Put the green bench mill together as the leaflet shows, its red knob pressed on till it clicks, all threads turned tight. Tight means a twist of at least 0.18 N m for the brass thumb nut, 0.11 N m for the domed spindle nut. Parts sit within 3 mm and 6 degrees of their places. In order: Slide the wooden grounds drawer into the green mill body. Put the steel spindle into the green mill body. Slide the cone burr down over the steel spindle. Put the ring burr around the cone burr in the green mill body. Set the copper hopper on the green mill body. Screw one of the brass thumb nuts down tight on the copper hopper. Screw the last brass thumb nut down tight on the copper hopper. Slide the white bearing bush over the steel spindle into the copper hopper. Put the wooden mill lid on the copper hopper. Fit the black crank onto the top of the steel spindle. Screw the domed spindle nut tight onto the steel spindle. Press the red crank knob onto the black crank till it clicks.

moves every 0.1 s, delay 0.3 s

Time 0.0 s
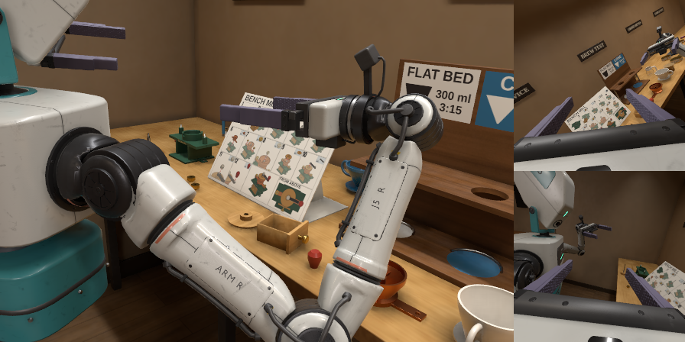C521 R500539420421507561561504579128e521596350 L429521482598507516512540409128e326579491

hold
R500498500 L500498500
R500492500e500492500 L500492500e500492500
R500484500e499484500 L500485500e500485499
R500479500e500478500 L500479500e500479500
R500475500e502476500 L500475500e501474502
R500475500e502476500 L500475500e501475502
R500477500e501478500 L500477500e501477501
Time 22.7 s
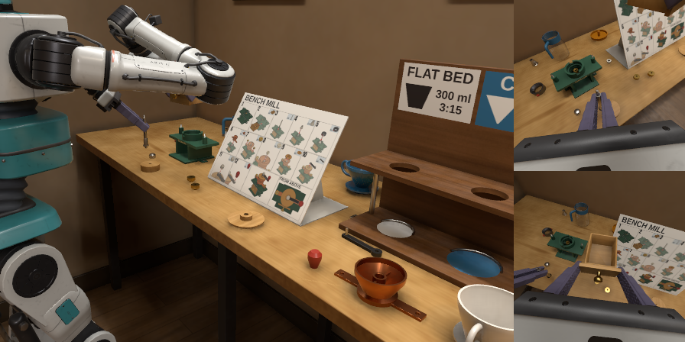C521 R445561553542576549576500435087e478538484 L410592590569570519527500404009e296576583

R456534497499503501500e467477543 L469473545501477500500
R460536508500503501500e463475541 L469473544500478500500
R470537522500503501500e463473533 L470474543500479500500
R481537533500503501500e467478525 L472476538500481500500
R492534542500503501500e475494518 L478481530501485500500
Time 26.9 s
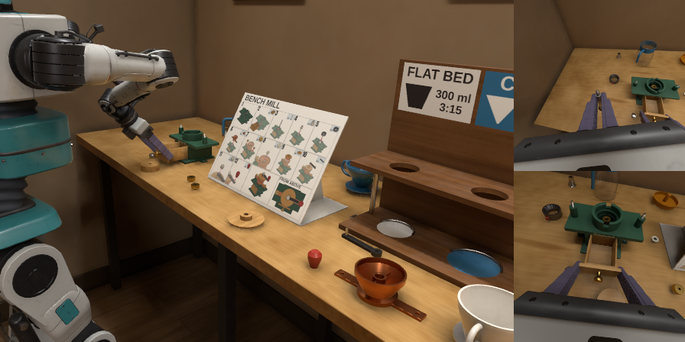C521 R422619599549577541565500424087e439537524 L381566631540569560584500445009e293562591

R511499509
R510500509
R510501508
R510501508
R510500508
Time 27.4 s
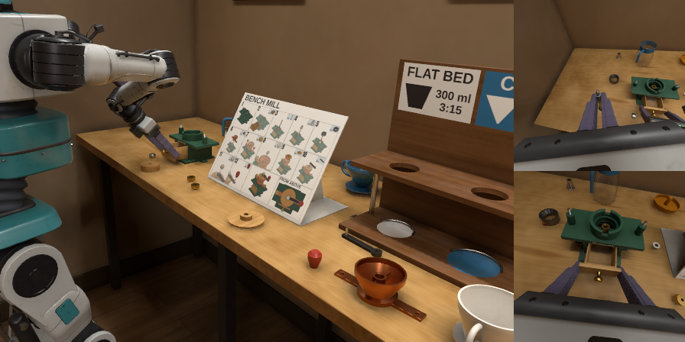C521 R428619603549577541565500424087e440537523 L381566631540569560584500445009e293562591

R509500508500500500513
R506500505
hold
hold
hold
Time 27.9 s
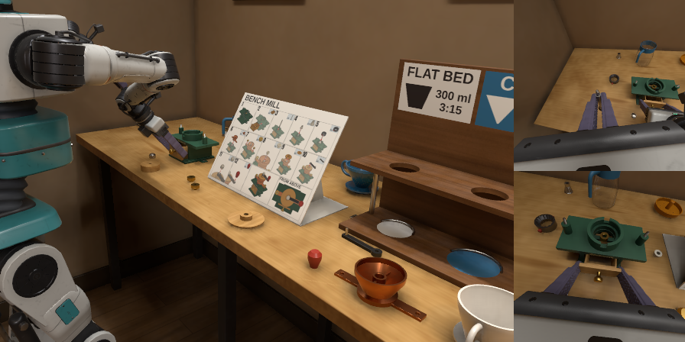C521 R433619608549577541564500423087e440538523 L381566631540569560584500445009e293562591

hold
R499500499
R496500496
R492500494
R490500492
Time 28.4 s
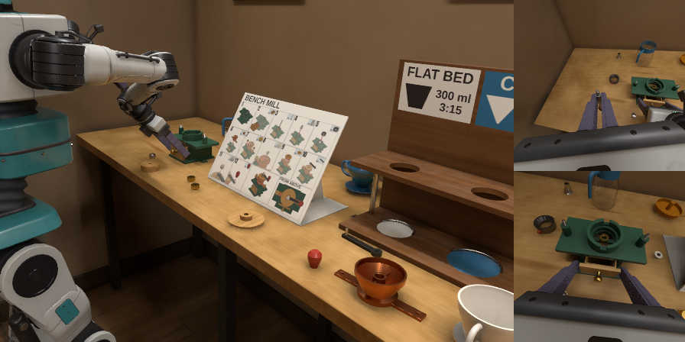C521 R434619608549577541564500424100e440538523 L381566631540569560584500445009e293562591

R490500492
R495500495
hold
R500500500
R500500500500500500464
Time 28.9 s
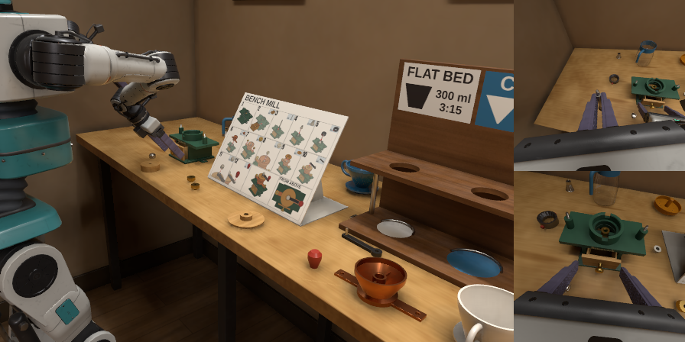C521 R429619605549577541565500424100e440538523 L381566631540569560584500445009e293562591

hold
hold
hold
hold
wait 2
R501500502
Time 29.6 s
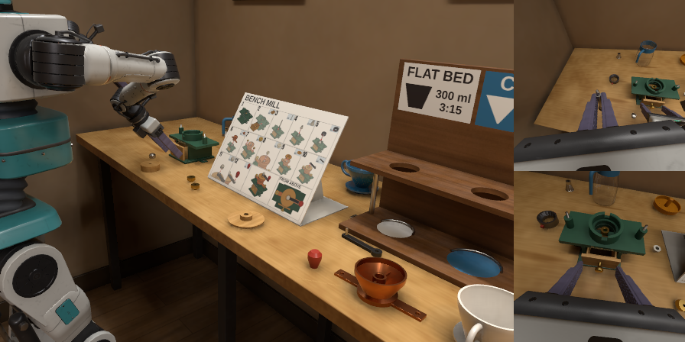C521 R429619604549577541564500424068e440538523 L381566631540569560584500445009e293562591

R503500504
R504500504
R505500504
R505500504
R505500503
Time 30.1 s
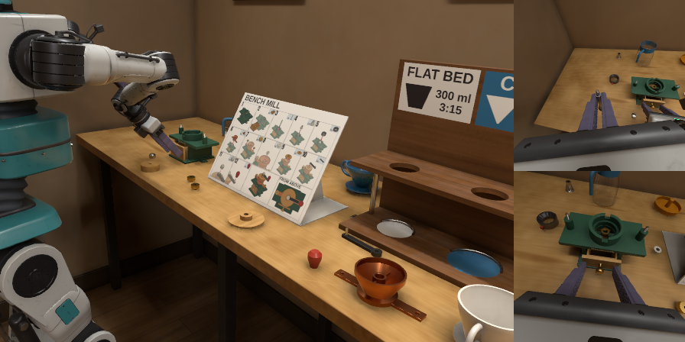C521 R430619606549577541564500424064e440538523 L381566631540569560584500445009e293562591

R505500503
R504500504
R502500503
hold
R502499500
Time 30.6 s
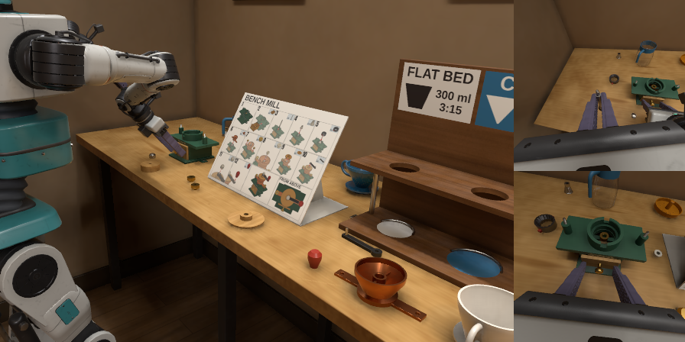C521 R433620607549577541564500423064e440538523 L381566631540569560584500445009e293562591

R501499499
R498500498
R496500497500500500500
R496500497
hold
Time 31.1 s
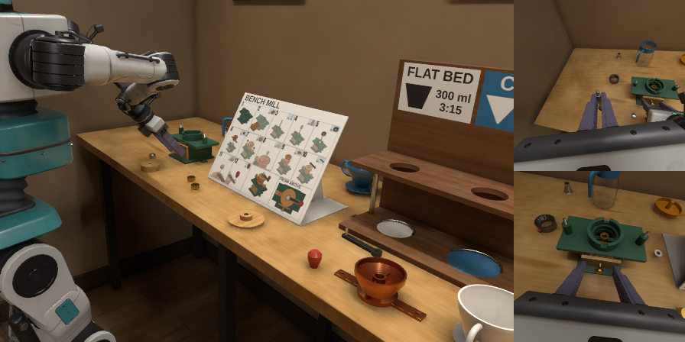C521 R433619607549577541564500423064e440538523 L381566631540569560584500445009e293562591

hold
hold
R496487496 L516503497500504500500
R493474490 L533506494500508500500
R502468483501499500500e519473493 L547508491500511500500
R516467477501498499500 L556509489500514500500
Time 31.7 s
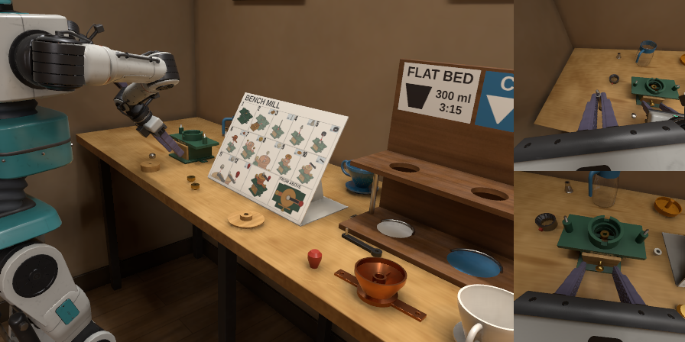C521 R432619607549577541564500423064e440538523 L381566631540569560584500445009e293562591

R529468472500497499500 L560511488501515500500
R536471469500497499500 L561511487501515499500
R539472468501497499500 L561510487500516499500
R539472469501497498500 L561510487500516499500
R539472469500497498500e533479457 L560510488500515499500
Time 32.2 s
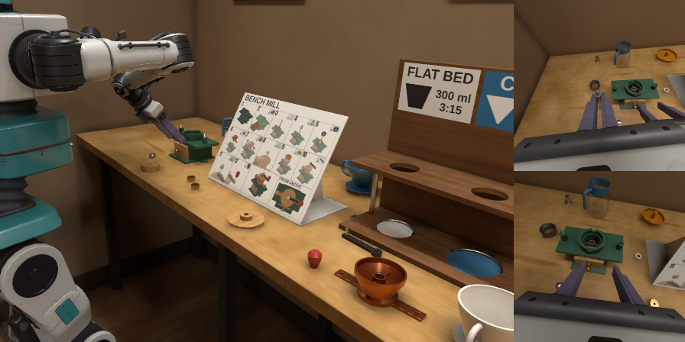C521 R436603596548576544567500426064e453525516 L407571627551570550570500429009e309564592

R540472469500497499500e530479452 L556512488500514499500
R540472469501497499500e527482448 L540516491500511499500
R538473469501497498500e523486446 L523521495500506500500
R537472469501497498500e519489443 L510523498500503500500
R538472469501497499500e514492441 L502522499
